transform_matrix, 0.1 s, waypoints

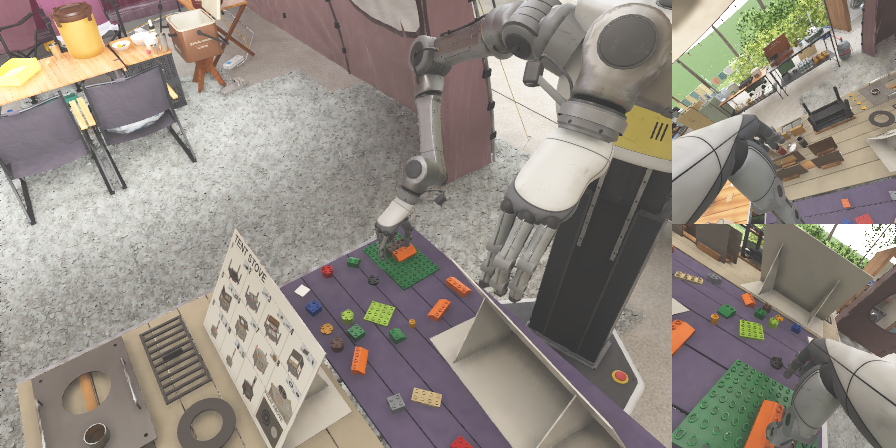R 305 -413 53, 3 9 -100, 96 -26 0, 45, tips 12 8 134, 16 93 136, 7 47 79, -11 44 70. L 660 45 624, 0 0 -100, -100 0 0, 104, tips 9 10 133, 25 -112 135, 7 -113 135, -11 -113 131. Base. Camera 1090 192 1057, -51 -54 -67, -68 73 -7
right matrix: 0.262 0.965 0.029 0.305 0.960 -0.263 0.091 -0.413 0.095 0.004 -0.995 0.053; gripper: 0.045; thumb: 0.012 0.008 0.134; index: 0.016 0.093 0.136; middle: 0.007 0.047 0.079; ring: -0.011 0.044 0.070
left matrix: 0.001 -1.000 -0.002 0.660 -1.000 -0.001 0.003 0.045 -0.003 0.002 -1.000 0.624; gripper: 0.104; thumb: 0.009 0.010 0.133; index: 0.025 -0.112 0.135; middle: 0.007 -0.113 0.135; ring: -0.011 -0.113 0.131
base: 0.000 0.000 0.000

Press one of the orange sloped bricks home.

right matrix: 0.255 0.967 0.000 0.313 0.967 -0.255 0.004 -0.413 0.004 -0.001 -1.000 0.050; gripper: 0.046; ring: -0.011 0.044 0.071
left matrix: 0.001 -1.000 -0.001 0.659 -1.000 -0.001 0.001 0.045 -0.001 0.001 -1.000 0.625
base: 0.001 0.001 0.000
